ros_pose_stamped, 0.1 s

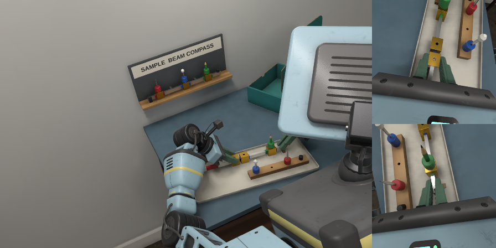R 576 -138 30, 12 63 -77, 98 -17 1, 7. L 608 43 37, -11 -68 -73, -98 18 -1, 24. Base. Camera -177 389 898, 76 -20 -62, -38 -91 -17
right_pose: {position: {x: 0.5761, y: -0.1377, z: 0.0304}, orientation: {x: -0.719, y: -0.605, z: -0.265, w: 0.217}}
right_gripper: {position: 0.0073}
left_pose: {position: {x: 0.6082, y: 0.0432, z: 0.0365}, orientation: {x: 0.595, y: -0.713, z: 0.240, w: 0.281}}
left_gripper: {position: 0.0237}
base: {forward: 0.0000, left: 0.0000, turn_left: 0.000}

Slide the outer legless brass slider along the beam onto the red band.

right_pose: {position: {x: 0.5760, y: -0.1378, z: 0.0304}, orientation: {x: -0.719, y: -0.605, z: -0.265, w: 0.217}}
right_gripper: {position: 0.0003}
left_pose: {position: {x: 0.6094, y: 0.0503, z: 0.0365}, orientation: {x: 0.596, y: -0.713, z: 0.240, w: 0.281}}
left_gripper: {position: 0.0000}
base: {forward: 0.0001, left: -0.0001, turn_left: 0.000}
